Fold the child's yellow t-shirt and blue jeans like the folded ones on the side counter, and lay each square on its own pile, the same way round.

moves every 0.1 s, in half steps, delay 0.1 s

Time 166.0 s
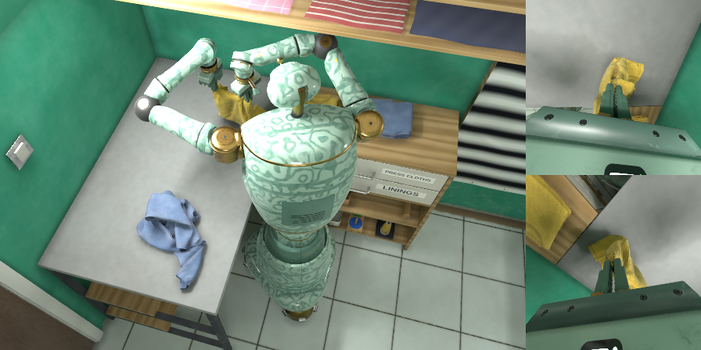C558 R482821538505599512429512431006e551758538 L447820553505599512540487591003e396787498

R513464527506500498500 L513464529506500498500
R513468525506500498490 L513468525506500498500
R507480516 L507480514
hold
hold
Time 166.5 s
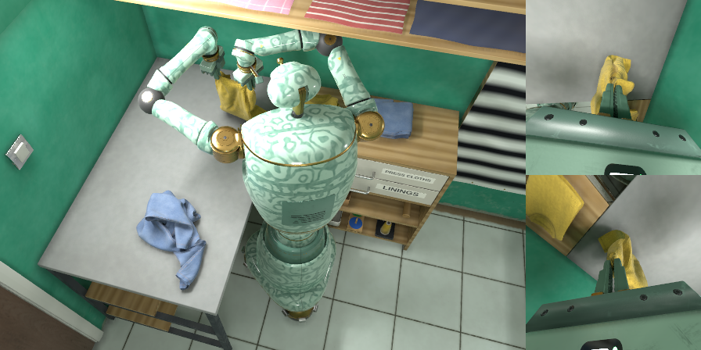C558 R485813544507599516429516432006e553754536 L450813559507598516540482590003e399784502

hold
R502498498
hold
hold
hold
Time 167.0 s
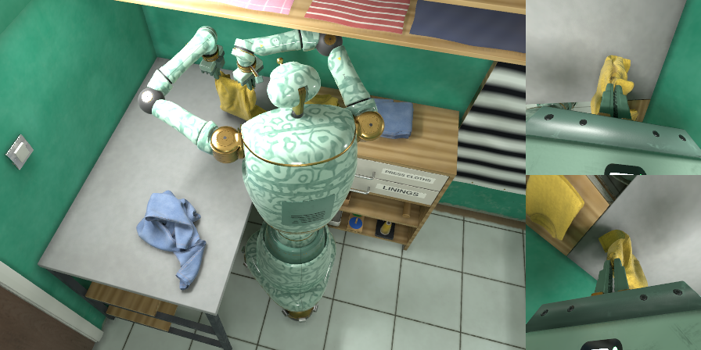C558 R485813544507599516429516432006e553754536 L449813559507598516540482590003e399784502

hold
hold
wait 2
R493512486498498500500 L495510488498500502500
R485524473498496500500 L489524475496500502500
R483530467496494502500 L483530469496502502500
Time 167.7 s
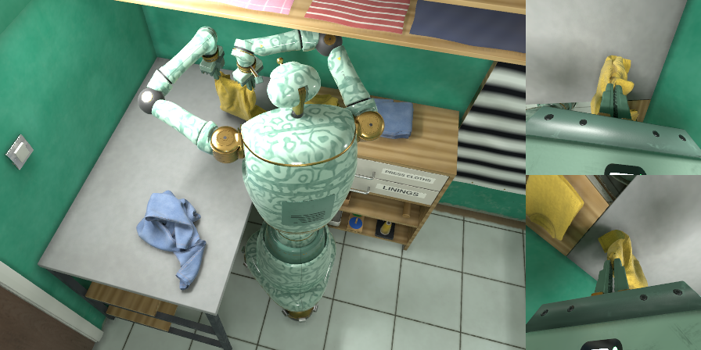C558 R484815542507599515430515431006e551755536 L449815558506599515540484590003e397785500

R483530467496494502500 L483528469496502502500
R483528469496494502500 L485528469496500502500
R483528469496494502500 L485528469496500502500
R483530467496494502500 L485528469494502502500
R483530469494496500500 L485528469494502502500
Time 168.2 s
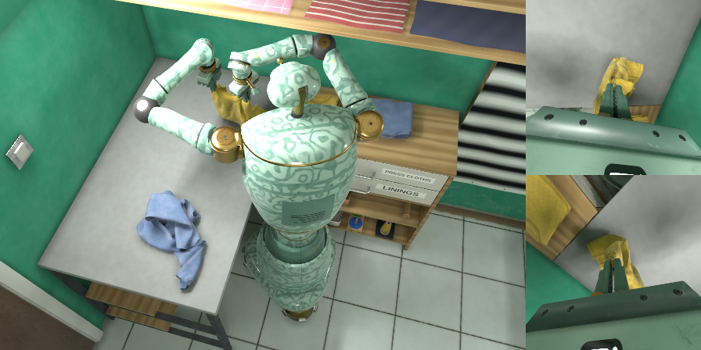C558 R479824533505599512433512426006e547760537 L444823549505599511541488590003e393789493

R485530471494498502500 L487530471494500502500
R487532473494498504500 L487532475494500504500
R489534475494498504500e492530510 L489532475494500504500
R489534475494500502500e492534510 L489532475494500504500
R489532475494500504500e488528505 L487534475494500504500
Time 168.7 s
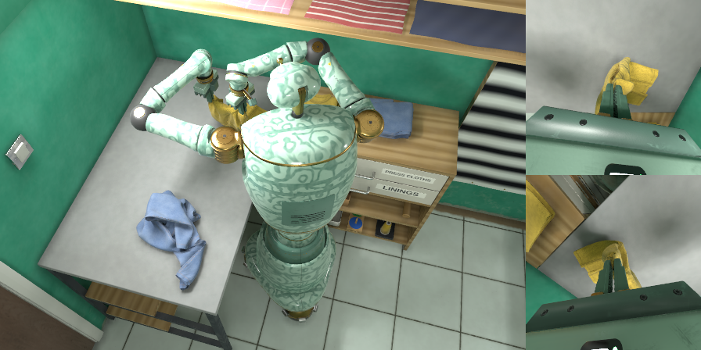C558 R475833526503600506435506425006e543768538 L441832542503600506542494591003e391793488

R489532475494500504500e490526506 L487534475494500502500
R489532475494500504500 L489532475494500502500
R489530475494500504500 L491528478494500504500
R493518486 L495518484
R498506496
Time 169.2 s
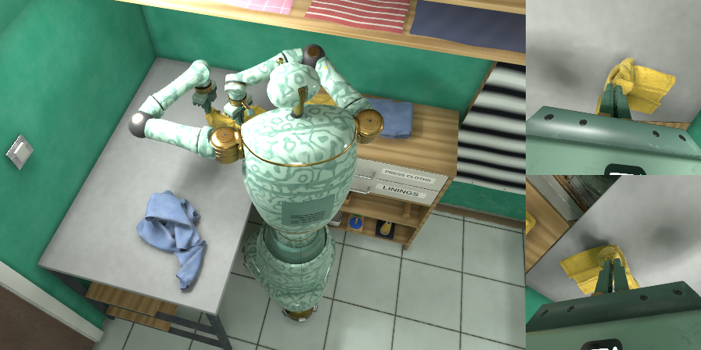C558 R472842520500600500434500425006e540774539 L438841536500600500542500591003e389795483

hold
L500498500
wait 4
L502500500
R502498500 L502500502 B500500502
R504498502 L504498504 B500500503
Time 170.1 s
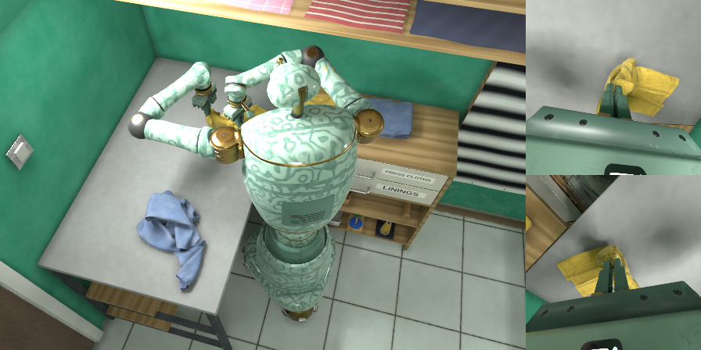C558 R472842520500600500434500425006e540774539 L438841536500600500542500591003e389796483

R506498504500502500500 L506498506500502500500 B499500504
R506500506 L508498508500504500500 B499500505
R508500506500502500500 L510500508 B499500507
R508500506500504500500 L510500510500502500500 B499500508
R510498508 L511500513500504500500 B498500509
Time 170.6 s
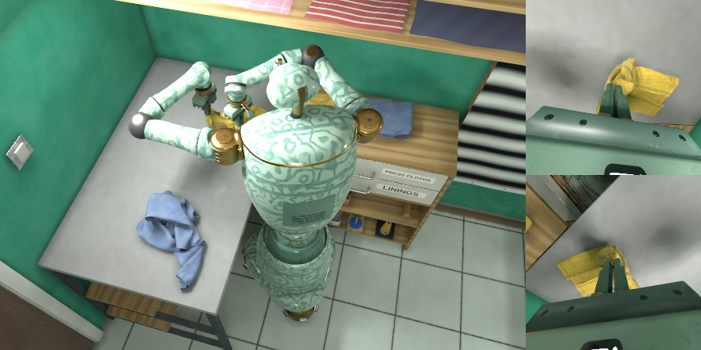C558 R472842520500600500434500425006e540774540 L438841536500600500542500591003e390796483

R512498511500504500500 L513498515500504500500 B498500510
R514498511500504500500 L515498517500504500500 B498500511
R513500513500504500500 L515498519500506500500 B498500513
R513500515500506500500 L517498521500506500500 B498500514
R515498515500506500500 L519498521502506500500 B498500514
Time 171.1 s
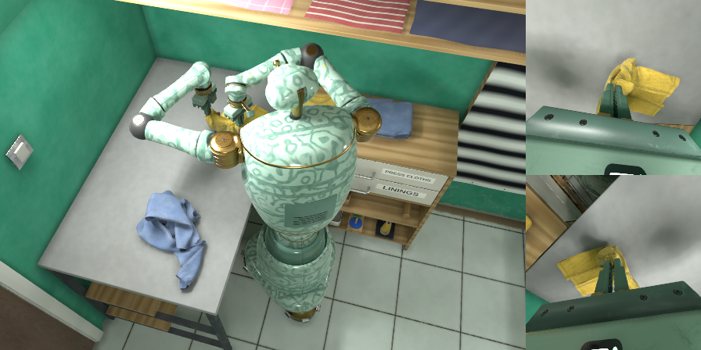C558 R472842520500600500434500425006e539774542 L438841536500600499542501591003e391796483

R517498515500506500500 L521500523502506500500 B497500515
R517500517500506500500 L521500525500506500500 B497500517
R517500517500506498500 L521498527500506500500 B497500518
R519500521500508498500 L523498529500508500500 B497500519
R519498521500508500500 L525498529500508500500 B497500519
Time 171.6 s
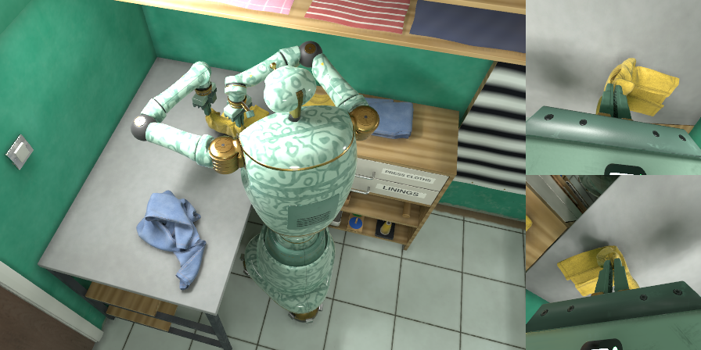C558 R472842520501600500434501425006e538773544 L438841536500600500542500591003e392796481

R521498521500508500500 L527498529502508500500 B497500520
R521498521500508500500 L527500529502508500500 B497500520
R521498521500508500500 L527500531500508500500 B497500522
R523500521500508500500 L526498533500508500500 B496501522
R523500525500508500500 L528498535502510500500 B496501523
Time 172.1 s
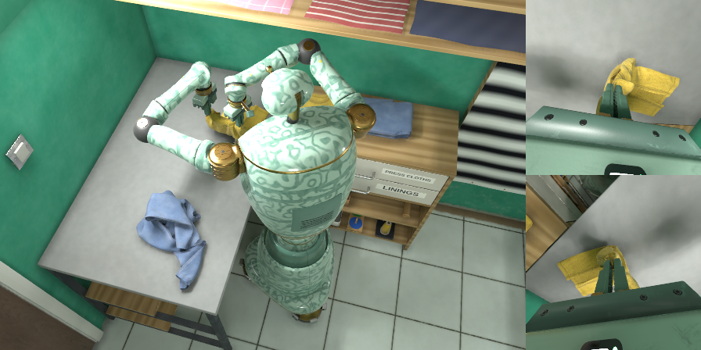C558 R472842520500600500434500425006e537773547 L438841536500600499542501591003e395796479

R523498523500510500500 L530498533502510500500 B496500523
R525498523500510500500 L530498535500510500500 B496500524
R527500525500508500500 L530498537500510500500 B496500524
R525500527500510500500 L530500535502510500500 B496500524
R525498525500510500500 L530500535502508500500 B496500524
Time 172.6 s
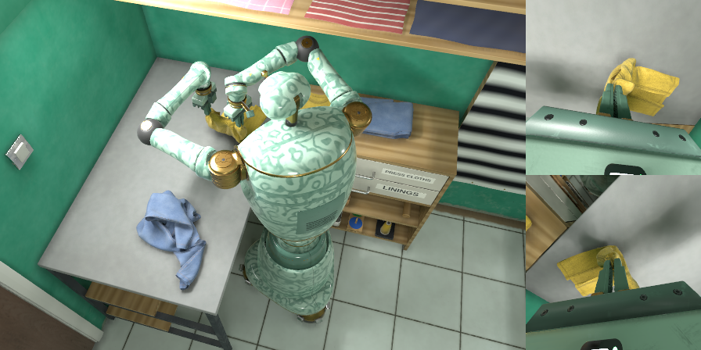C558 R472842520500600500434500425006e536772551 L437841536500600500542500591003e399797476

R525498525500510500500 L532498538500510500500 B496500525
R525498525500510500500 L532498538500510500500 B496500525
R525498527500508500500 L532498538502510500500 B496500525
R525498525500508500500 L530498537502510500500 B496500524
R525500525500510500500 L532500538500510500500 B496500525
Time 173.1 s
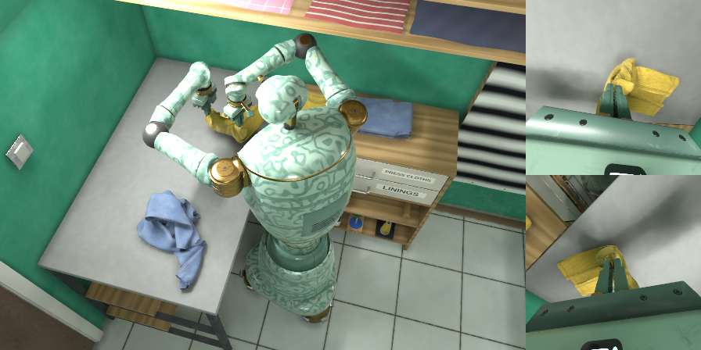C558 R472842520500600500435500424006e534772554 L437841536500600500542500591003e404797473

R527500527500510500500 L532500536500510500500 B496500525
R525498525500510498500 L530498535502510500500 B496500524
R525498525500510498500 L530498537502508500500 B496500524
R525500523500508500500 L530498535500508500500 B496500524
R523500525500508500500 L528498533500510500500 B496500524
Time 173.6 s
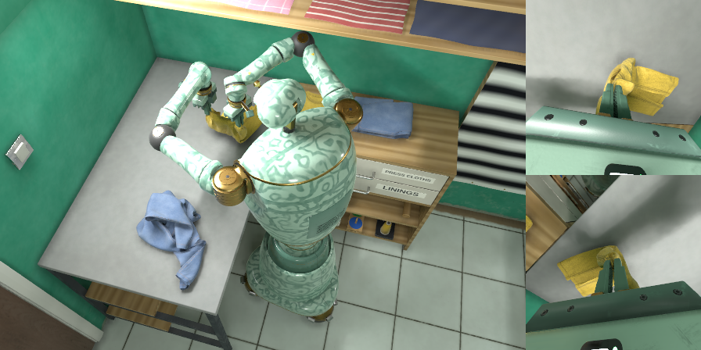C558 R472842520500600500435500424006e532772556 L438841536500600500542500591003e410797470

R523498525500510500500 L528498535502510500500 B496500523
R523498523500510500500 L528500533502508500500 B497500522
R523498523500508500500 L528500533500508500500 B497500522
R521500521500508500500 L527498531500508500500 B497500521
R521500521500508500500 L527498531502508500500 B496500521
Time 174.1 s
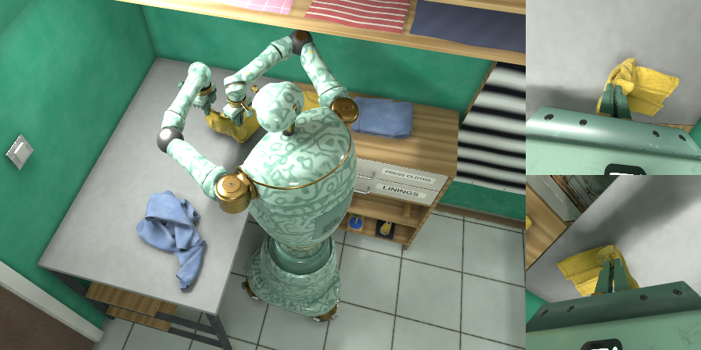C558 R472842520500600500434500425006e531772559 L437841536500600499542500591003e417798468

R521498519500508500500 L525498529502508500500 B496500520
R521498519500508500500 L525498527500508500500 B497500519
R519498519502506500500 L523498527500508502500 B498500518
R517500519500506500500 L521500527502506502500 B497500517
R515500517500506500500 L521500525502506500500 B497500516
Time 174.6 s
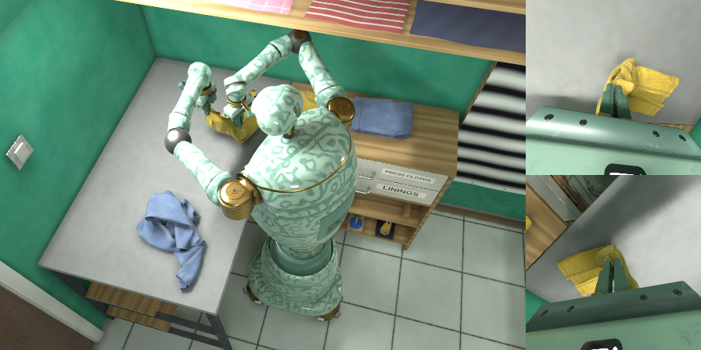C558 R472842520500600500435500424006e530772560 L437841536500600500542500591003e424797466

R515498515500506500500 L519498521500506500500 B497501515
R515498515500506500500 L517498521500506500500 B498501514
R513500513500504500500 L515498519502504500500 B498500513
R511500513500504500500 L515498519502504500500 B498500512
R512498511500504500500 L515498517500504500500 B498500511
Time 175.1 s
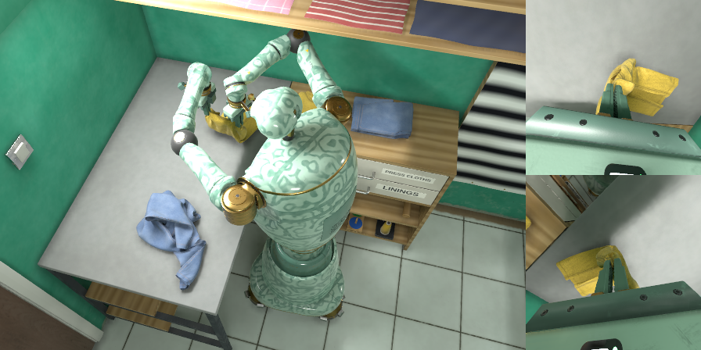C558 R471842520500600500435500424006e529772561 L437841536500600500542500591003e429797464

R510498508500504500500 L513498515500504500500 B499500510
R508498508 L509500512500504502500 B499500509
R508500506500502500500 L510500510 B499500507
R508498504 L510498506500502500500 B499500506
R506498504500502500500 L508498506 B499500505
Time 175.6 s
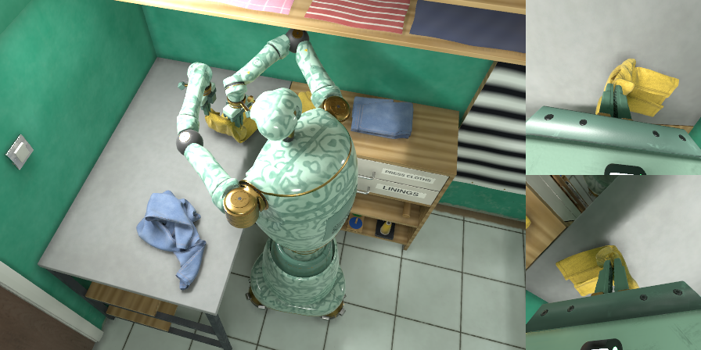C558 R471842520500600500435500424006e528772562 L437841536500600500542500591003e434797464

R504500504500502500500 L504500504 B499500504
L502500502
R502498500 L502498502500502500500
L502498500
hold
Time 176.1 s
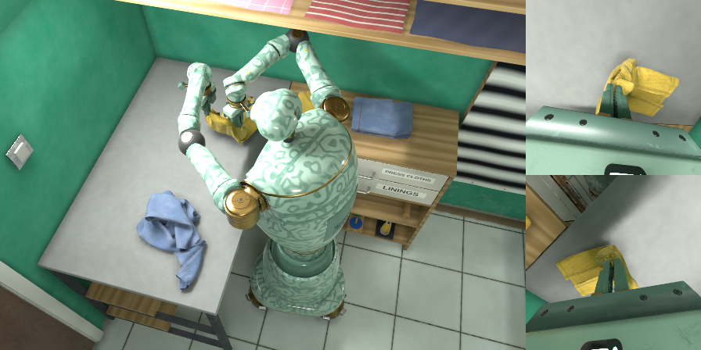C558 R471842520500600500435500424006e528772562 L437841536500600500542500591003e435797464

hold
hold
R497508488506492496500 L497508488506500498500
R493516476510486494500 L493516478512500495500
R489520469512484493500 L487518471514500493500
R491520472514484493500 L489518471514500493500
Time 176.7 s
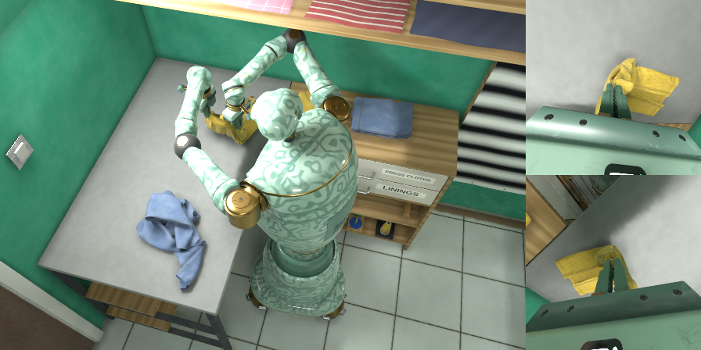C558 R470844516503600505440506420006e520771558 L436843533502600506542494591003e426801457

R493520474514484493500 L491518474514500493500
R491520474512484493500 L491520474512500493500
R489520473512490495500 L489520473512500495500
R491520474510496494500 L489520475510500494500
R491520474510500494500 L491520476510500494500
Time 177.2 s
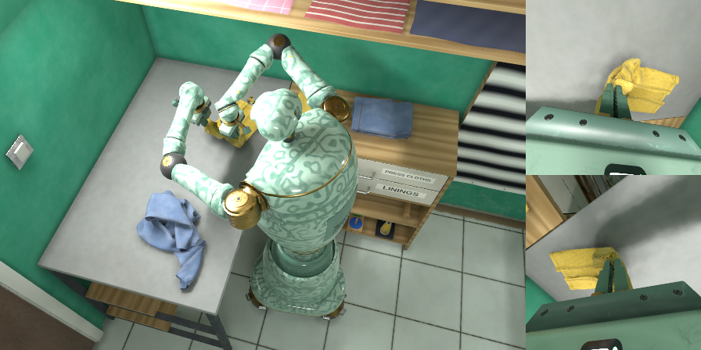C558 R468850510508598518451520415006e507771549 L433849525508598518541480589003e417811445

R491518476510500496500 L491520476510500494500
R491520476510500496500 L489520475510500494500
R491520476510500496500 L489518475510500494500
R491520476510500494500 L489518477510500494500
R489520475510500494500 L489520475510500494500
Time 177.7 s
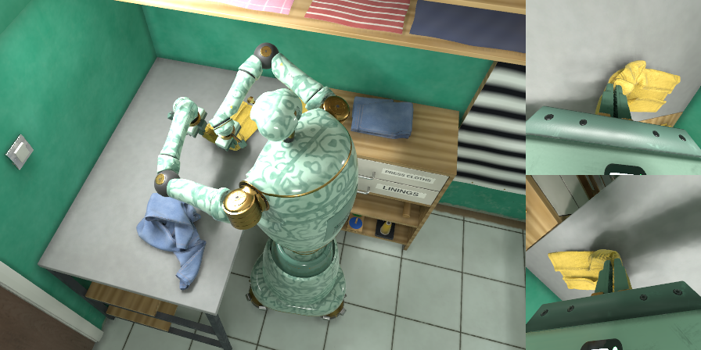C558 R465856503513595528452530418005e497773539 L430855519513595528540469586003e412819433

R489522473512500495500 L489522473512500495500
R489522471512498495500 L489524473512500495500
R489524471512498495500 L489524471512500495500
R489524471514500495500 L487524471514500493500
R487524471514500495500 L487522473514500493500
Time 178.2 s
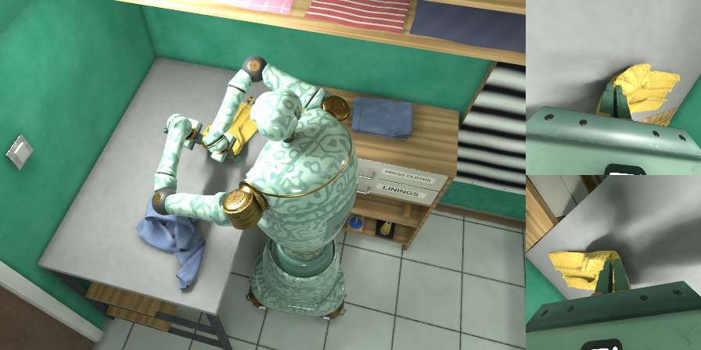C558 R461862496518591539454542422005e487777525 L427861512518591538538458582003e411828419

R487522469512500495500 L487524471514500495500
R489520473510500494500 L489520473510500496500
R491518476508500496500e482532463 L489518475508500496500
R491516478506500498500e487538477 L489516477506500496500
R491516478506500498500e489534475 L491516478506500496500
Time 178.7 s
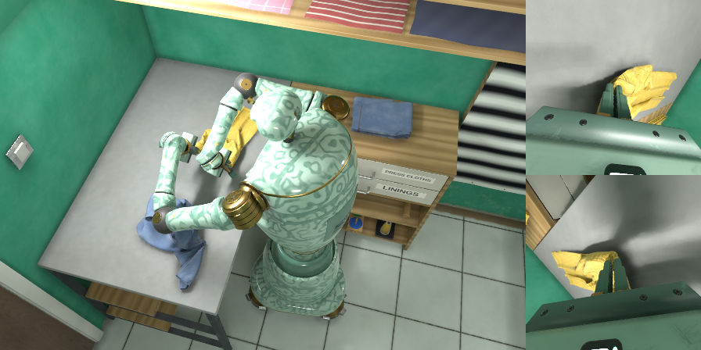C558 R458868489522585548456552427005e481785513 L423867505522585548536448577003e412835407

R495508486e493520482 L497508486
hold
hold
hold
hold
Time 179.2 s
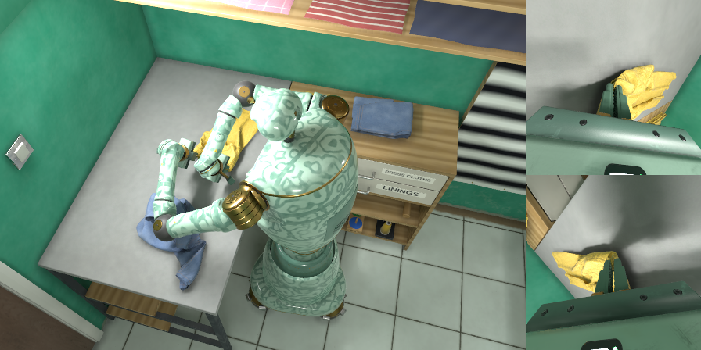C558 R457870487523584549457554428005e480787511 L423869502523584549535445576003e412836404

L500498500
hold
R500506496 L498506498
R496520492500500498500e496530496 L496520492
R496522490498500498510e496534498 L496522490500500502506
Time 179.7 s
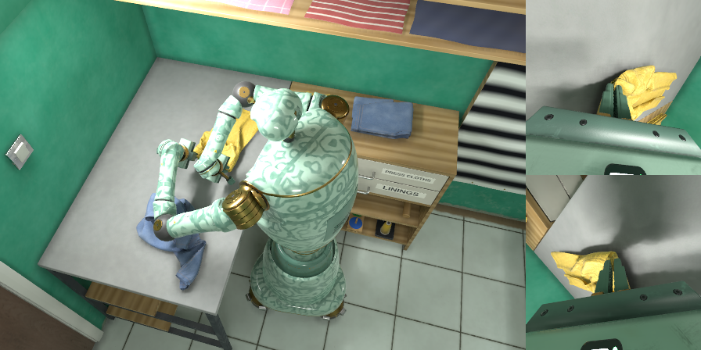C558 R457872486523584549457554428005e480790510 L422871502523584549535446576003e412837403

R496508490498500500504e500518502 L496510492498500502500
R496498492496500502500e500502500 L496498494496500502508
R498496494496500504508e502498506 L496494492496500502500
R498496494496500504515 L496496492496500502508
R498496492496500502500 L498496494496500502500
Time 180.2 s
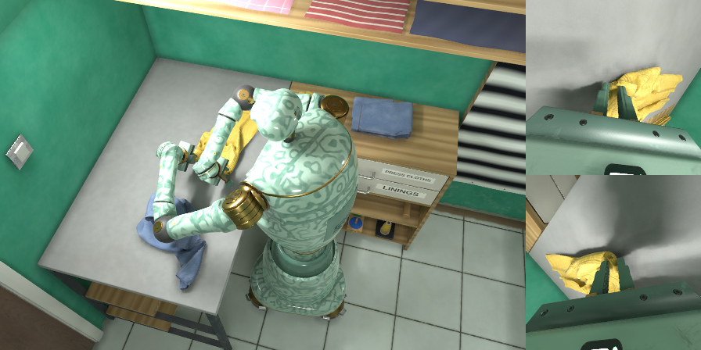C558 R456872484522586546456551426024e480792511 L421872500522586547536448578024e412836403

R494494490494500502500 L496492490494500504500
R493488484492500504500 L493488484490500506500
R491484480490500506500 L491486480490500506500
R491482480490500506500 L491484478490500506500
R491484480490500506500 L491484478488502503500
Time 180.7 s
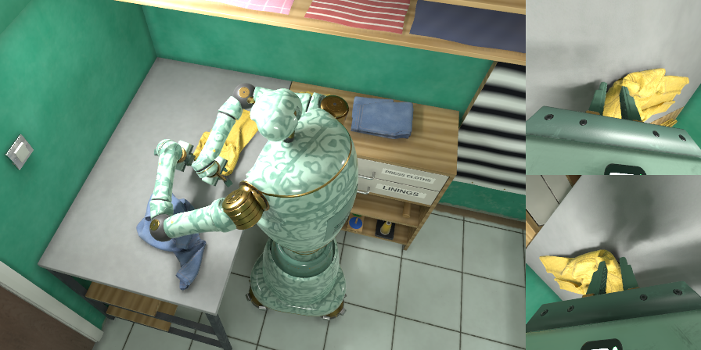C558 R453869479519590540454544422024e480791512 L419869495518590540538456582024e409832402

R491484478488500505500 L489484479488502505500
R500482490488504507506 L495482484486494505506
R516476511488512509500 L504478492484484503500
R527472525488518509511 L510474500484478503506
R531472529488522509500 L510472502484476503500
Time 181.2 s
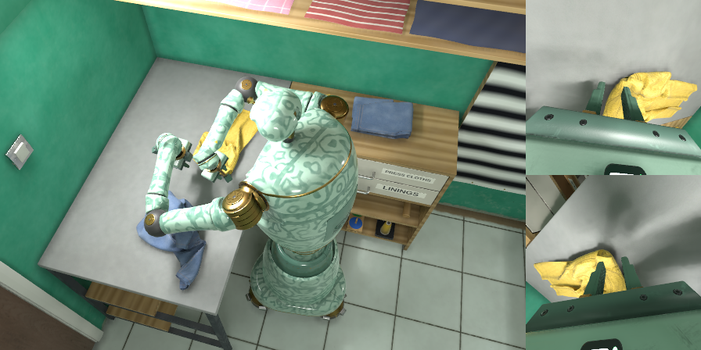C558 R455864479514595528445531422036e484789522 L418863492511595529531469590036e406824406

R529474529486522509506 L508474500482476501506
R529474529486520509500 L510474500482476501500
R531474529488520509506e541506566 L512474501482476503506
R531472529487520511500 L512472501482476503500
R529472529487520511506 L510472500484476503506
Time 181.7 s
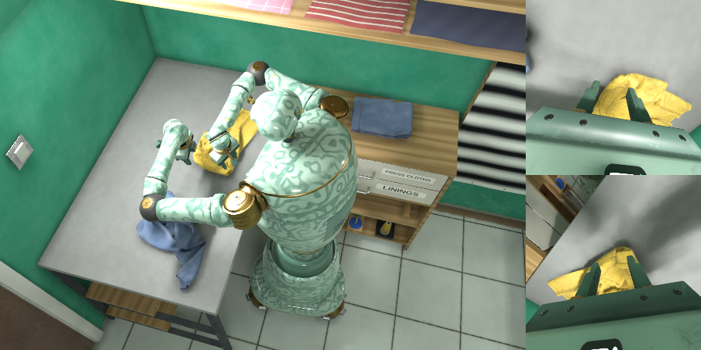C558 R463857487508599513429515431048e495789541 L421856492504599515509485598048e404814415

R529472529488520509500 L510474500484476503500
R529472529488522509506 L510474498482474501506
R527472527488522509500 L512472501482476501500
R524474533490520508506 L514472501488474501506
R520478543494520502500 L516474503494472500500
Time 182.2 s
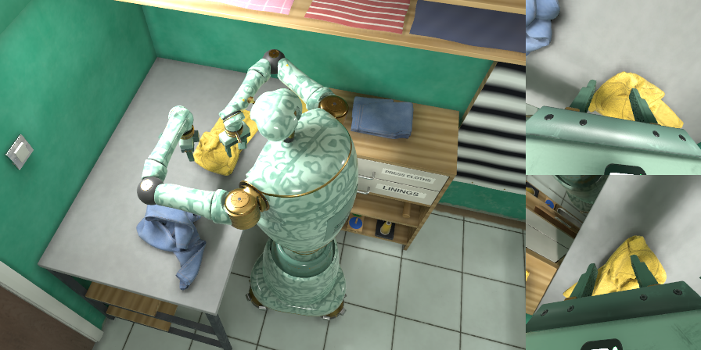C558 R470849495500600500416500446066e510790556 L424849493500600501486499599066e405801423

R516482549498520500505 L518476503500470498505
R514482553502520500500 L518476503502470496500
R514482553502520500506 L518478503502470496506
R514482551500520498500 L518476505502470498500
R514482551500520498505 L518476505502470498505
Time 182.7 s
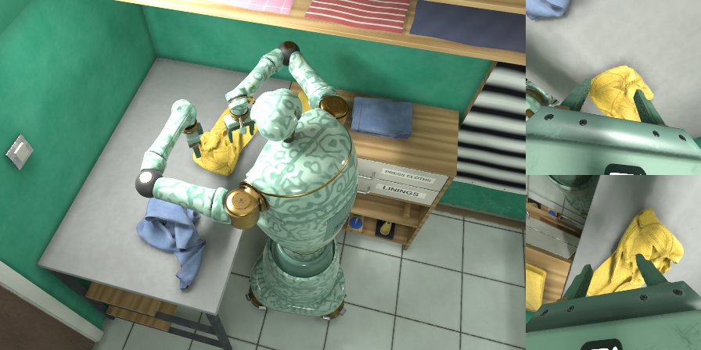C558 R474844509500600499407500463077e523788563 L428843494502600502458499591077e405794424

R512480553500520500500 L518476503500470496500
R514480553500520500506 L518476503502470496506
R514482551502520500500 L518476505502470498500
R514482551502520500505 L518476505502470498505
R514482551500520500500 L518476503502470498500
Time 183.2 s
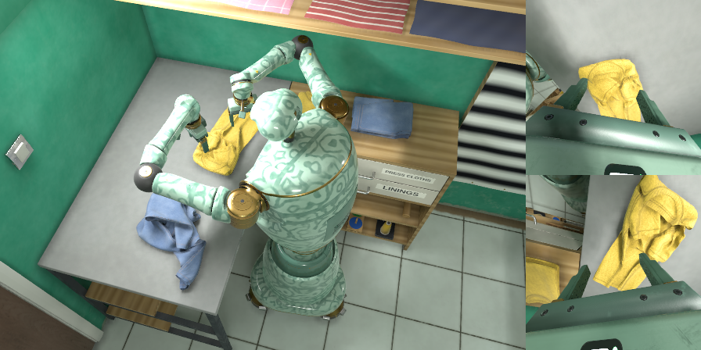C558 R478840524500600500402500482093e535785568 L433837495503600505434498575093e406787425

R514480553500520500506 L518476503502470496506e504482504
R514480553500520500500 L518476505500470496500
R514482551500520500505 L518478505500470498505
R514482551502520500500 L518476505502470498500
R514480551502522498506 L518476503502470498506
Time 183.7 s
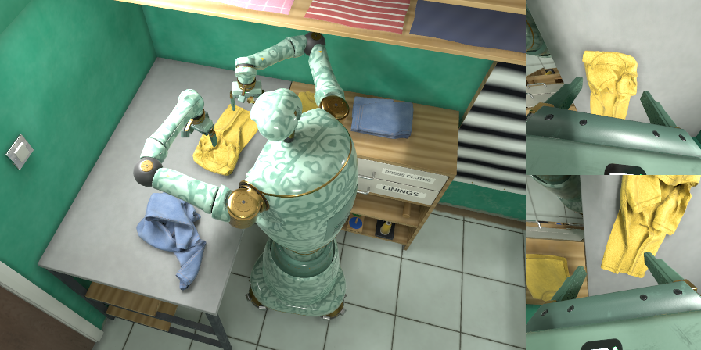C558 R481835538500600499400500501104e546783570 L438830497504600508415499553104e407781426

R514482551500520498500 L518476503502470496500
R510486541500516500500 L514482503502476498500
R505492518
R502498502
hold
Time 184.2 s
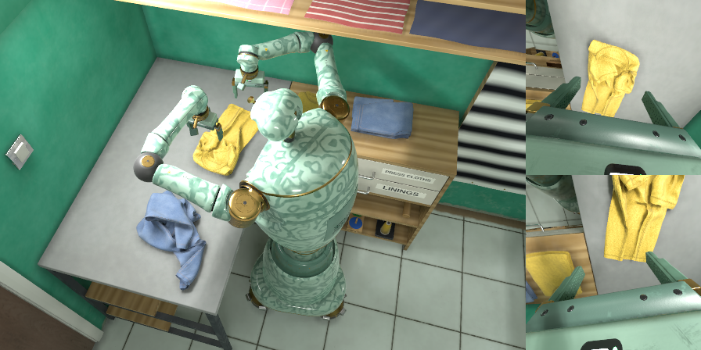C558 R483832546500600499401500512110e551782570 L440827497504599510407500538110e408777427

hold
L502498500
hold
R500498498
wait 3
L504530500492500502485
L506562500486500505470
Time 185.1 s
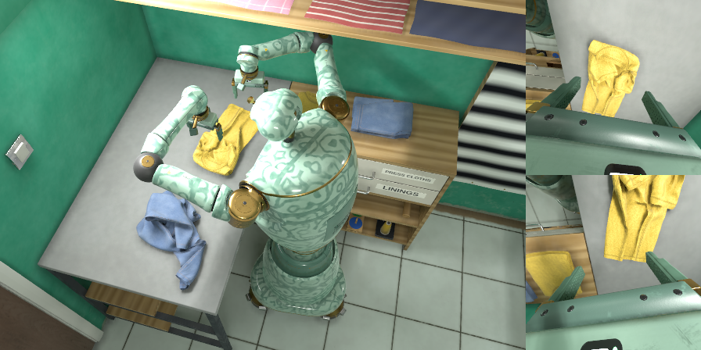C558 R483832546500600500401500512110e551782570 L440827497504600509408500538108e408777428

L508574502484500507500
L510572500482500507484
L510570500482500507500
L508570500484500507485
L508572500484500509500
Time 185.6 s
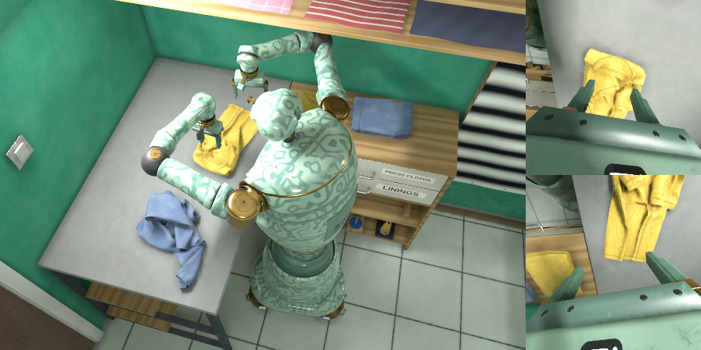C558 R483832546500600500401500512110e551782570 L442848498498600492408501538051e412785439

L508572502484500509485
L510572502484500507500
L508564500484500505500e524544535
Re498504500 L504538500490500504500
L502512500
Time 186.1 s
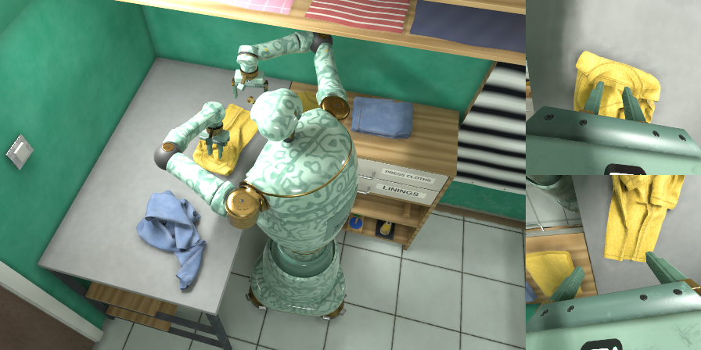C558 R483832546500600500401500512110e551782570 L444866498491597476407501538034e419795449

hold
hold
L498516498504500500500
L494534496506500498500
L492542494508500498500
